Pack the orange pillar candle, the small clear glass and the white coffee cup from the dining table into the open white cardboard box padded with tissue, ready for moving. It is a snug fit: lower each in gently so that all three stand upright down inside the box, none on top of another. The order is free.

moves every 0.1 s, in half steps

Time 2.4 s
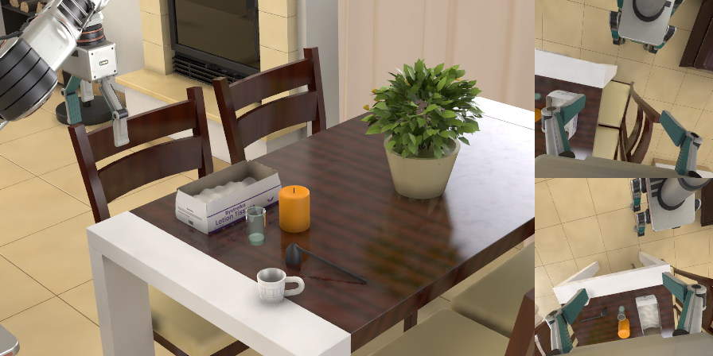C526 R414661634500600500431500573144e405605550 L381672720500600500431500572144e309609763

R500500500500500500460
R504500499499506502460
R510502500497514503460
R520504497496526507460
R528506495492538510469
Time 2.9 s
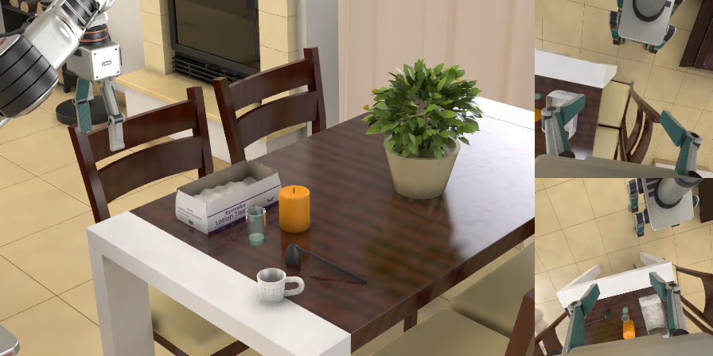C526 R415661633498600499438500578104e405604551 L381672720500600500431500572144e308609763

R534506494493548512500
R537508493491556513500
R541508492493560514500
R543510490495564514500
R543512490497564513500e514524497
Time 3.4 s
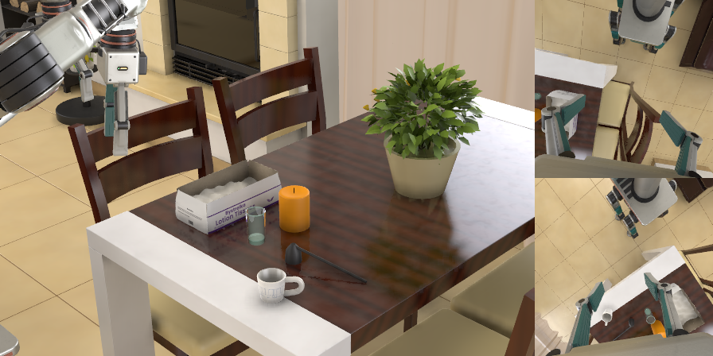C526 R423663632487599497472499596086e407603553 L381672720500600500431500572144e309609763

R540514488498564511500
R540514488498564509500
R540516486500566508500
R539518484501566506500
R541520482501566504500
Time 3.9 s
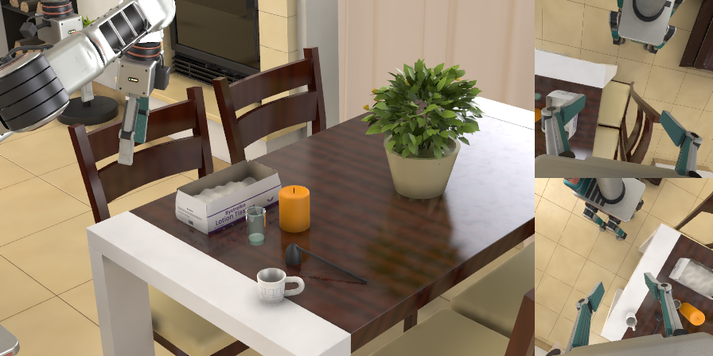C526 R430665630481598503512499599086e409610551 L381672720500600500431500572144e308609763

R541522482500566502500
R540524480500566500500e506564472
R540526478501566498500e503572468
R541530476501568498500e503580468
R543532475499568496500e502578473
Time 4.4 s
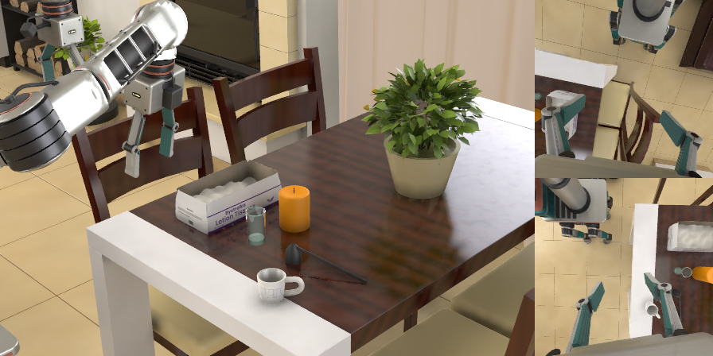C526 R438670625484598513554498584086e409622544 L381672720500600500431500572144e308609763

R545536475497568495500e503582477
R547540474495566495500e505576486
R549542474495566495500e499552488
R553546473495566497500
R557550474495568497500
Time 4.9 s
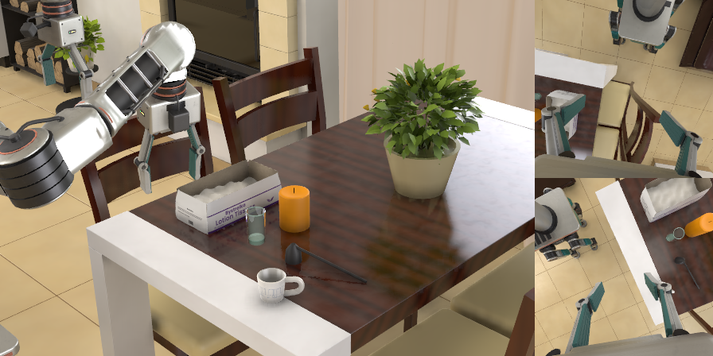C526 R449679620494599516588498547086e409635541 L381672720500600500431500572144e308609763

R562554475496568499500
R567558478498566500500
R571560481498566500500
R574560484500566500500
R575560488502568500500
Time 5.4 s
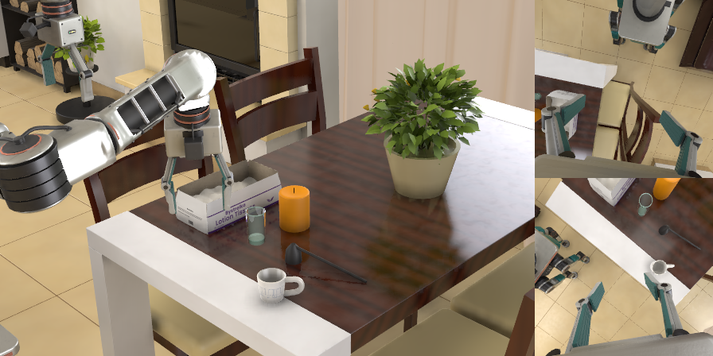C526 R462690616500599516600499504086e409637540 L381672720500600500431500572144e308609763

R578562491504568501500
R577562494504568501500
R577564496502568500500
R573564497500568500500
R570564500498566500500
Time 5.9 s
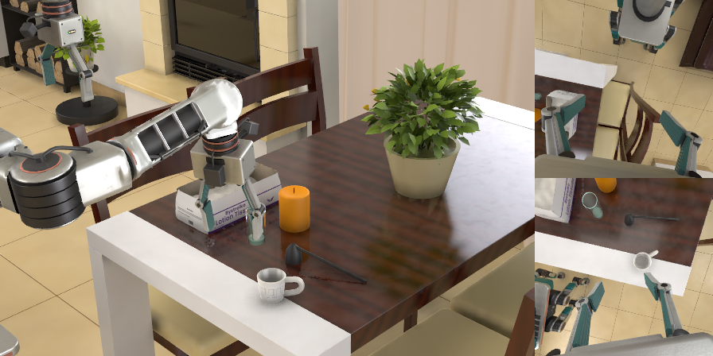C526 R477702614506599516591501459086e413646544 L381672720500600500431500572144e308609763

R565562499497566503500
R562562500495566503500
R555558499493564504500
R547554499491560506500
R537544499491550506500
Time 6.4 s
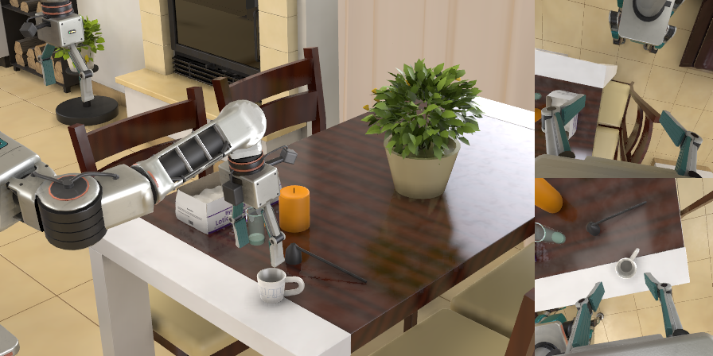C526 R488714614508599509565501424086e419659553 L381672720500600500431500572144e308609763

R529538499491542506500
R520526499493530504500
R513518501495520503500
R506510501
R504506499498506500500
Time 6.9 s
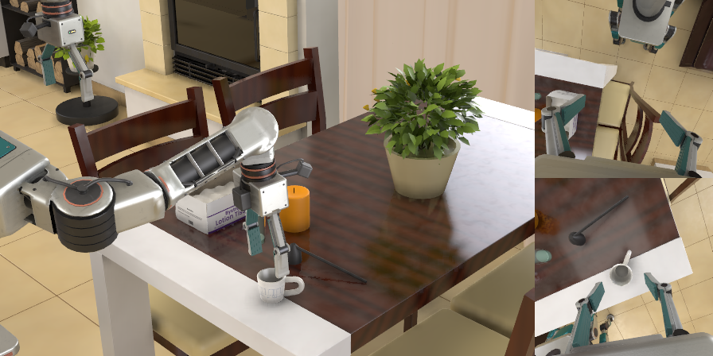C526 R491718614506600504551500414086e422664559 L381672720500600500431500572144e308609763

R502502500
hold
hold
R504520509500502500500
R506542517502506500500
R506560517
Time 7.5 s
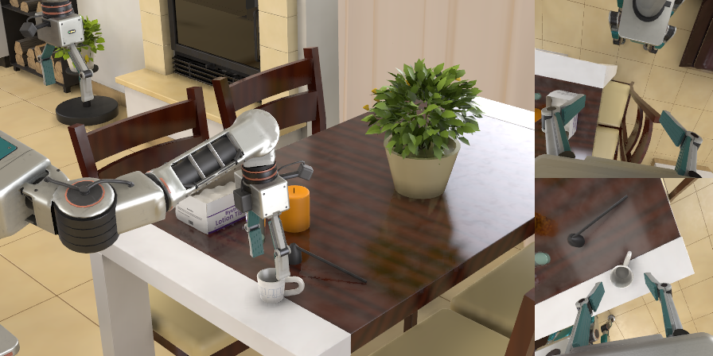C526 R492721615506600504550500413086e422666561 L381672720500600500431500572144e308609763

R505564513
R503558505
R500550502
R500534502
hold
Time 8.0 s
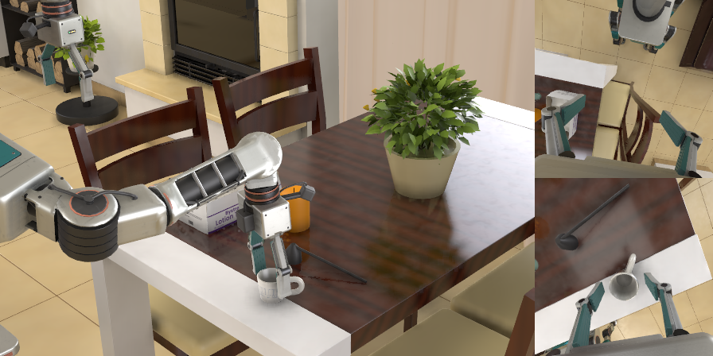C526 R493732616506600504548501412086e422671562 L381672720500600500431500572144e308609763

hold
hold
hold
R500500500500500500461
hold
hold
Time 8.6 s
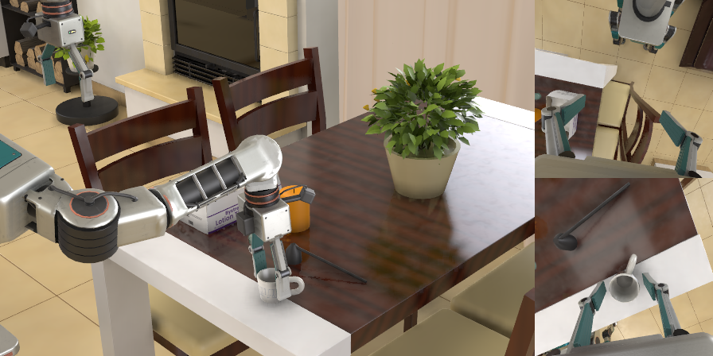C526 R493733616507600504548501412068e422671562 L381672720500600500431500572144e308609763

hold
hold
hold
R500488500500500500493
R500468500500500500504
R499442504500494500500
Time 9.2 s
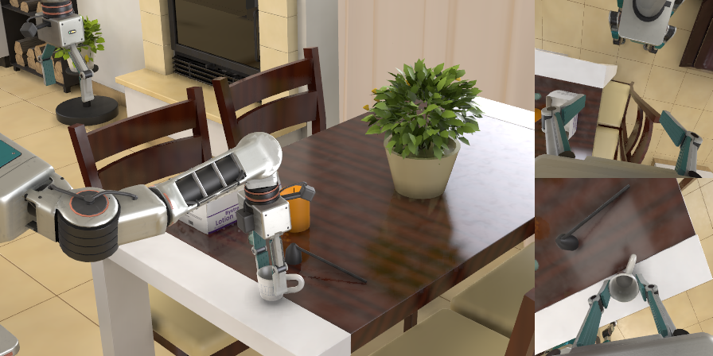C526 R493730616506600504548500412053e422670562 L381672720500600500431500572144e309609763

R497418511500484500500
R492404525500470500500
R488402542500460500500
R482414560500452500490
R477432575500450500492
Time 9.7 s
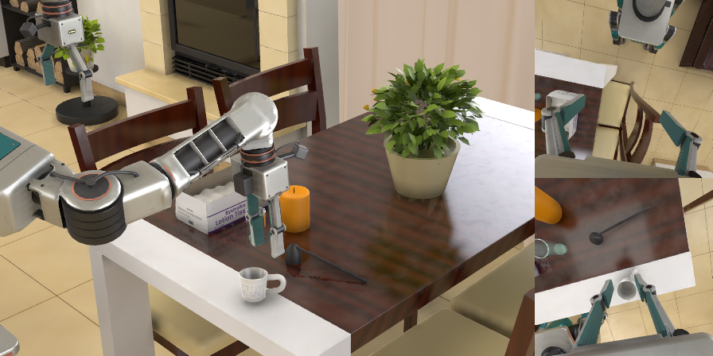C526 R491714622506600505564500423047e424664564 L381672720500600500431500572144e309609763

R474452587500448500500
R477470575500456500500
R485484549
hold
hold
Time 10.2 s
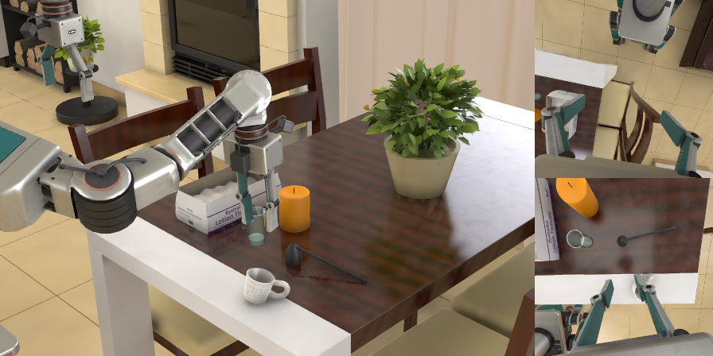C526 R487708634505600507581500442046e428662571 L381672720500600500431500572144e309609763

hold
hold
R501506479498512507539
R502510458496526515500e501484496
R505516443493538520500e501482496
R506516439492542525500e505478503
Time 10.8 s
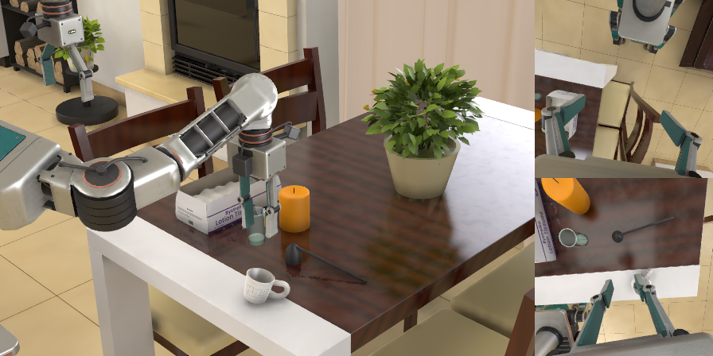C526 R488709630499600505575504434046e428661570 L381672720500600500431500572144e308609763

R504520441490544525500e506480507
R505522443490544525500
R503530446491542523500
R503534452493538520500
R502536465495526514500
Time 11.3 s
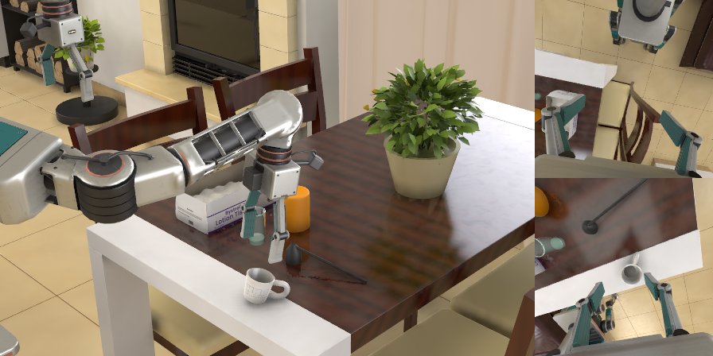C526 R488713620485599501554510417085e429659572 L381672720500600500431500572144e308609763

R501530479e503498503
hold
R501510496
hold
hold
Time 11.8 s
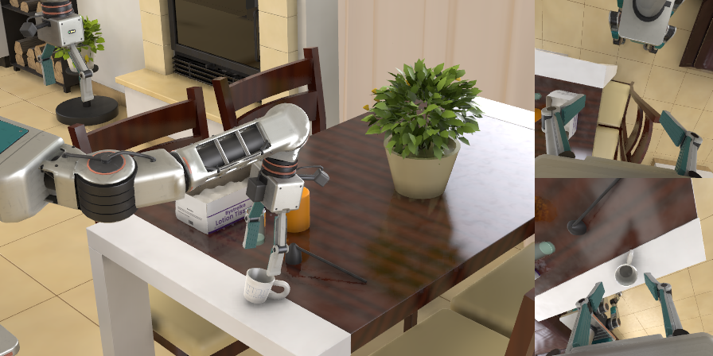C526 R488718616480598501547511412085e429658572 L381672720500600500431500572144e308609763

hold
hold
R495518497500500502500
R492536494502502501500
R492552494
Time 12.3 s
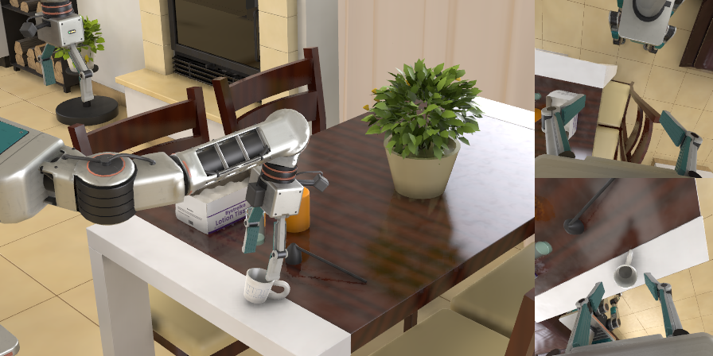C526 R488721616480598502546511412085e429659572 L381672720500600500431500572144e309609763

R495556495
R498550499
R498542500
R500528500
R500516500
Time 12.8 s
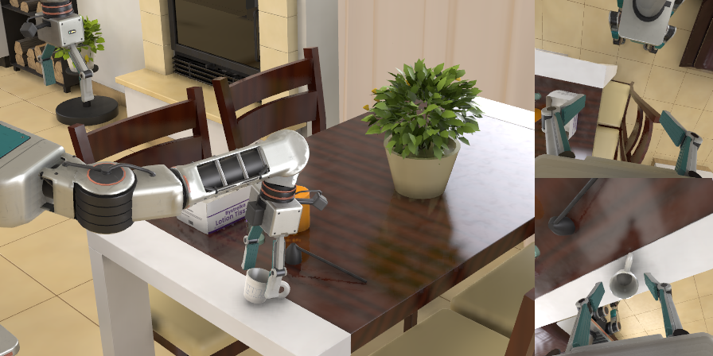C526 R487729615480598502546512412086e428663571 L381672720500600500431500572144e308609763

hold
hold
hold
R500500500500500500461
hold
hold
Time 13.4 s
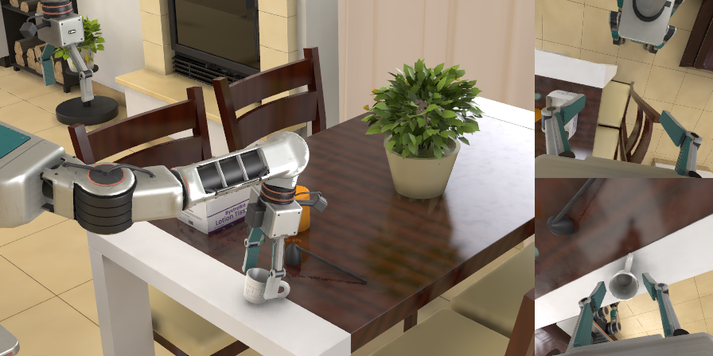C526 R487730615480598503546512412067e428663571 L381672720500600500431500572144e308609763

hold
hold
hold
R500496500
R500480500
R500458502500498500500
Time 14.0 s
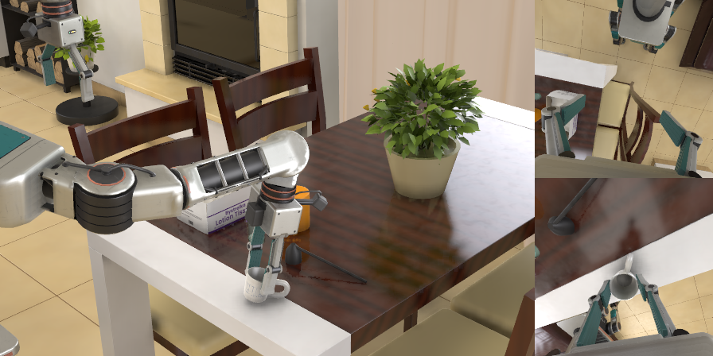C526 R487730615480598502546512412053e428663571 L381672720500600500431500572144e308609763

R498430509502488500500
R494412518504476499500
R490406537505464497500
R488410552505456497500
R482426570507452494500
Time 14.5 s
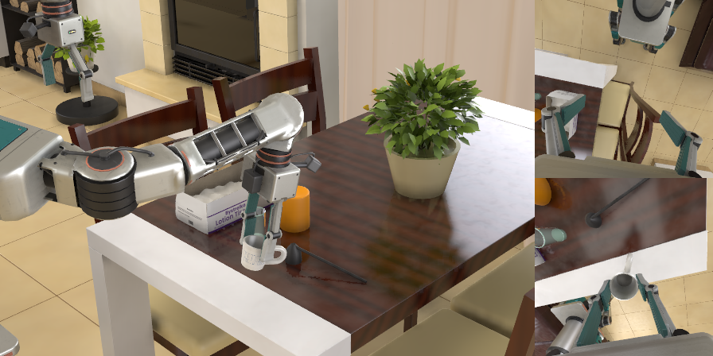C526 R486713621481598501562513423053e429657572 L381672720500600500431500572144e309609763

R481442583507450494500
R478462590507450494500
R479476593507450494500
R477488594509450496500
R477494594509450496500
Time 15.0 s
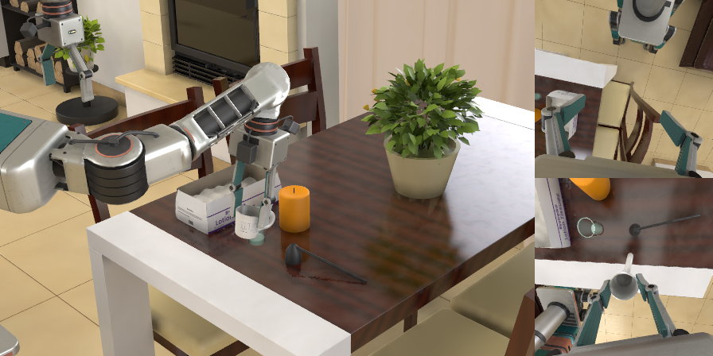C526 R482706639485599500585513449053e432654579 L381672720500600500431500572144e309609763

R477498592509450496500
R479500592509450494500
R479500592509450494500
R479500592509452494500e509510553
R477500592509452494500
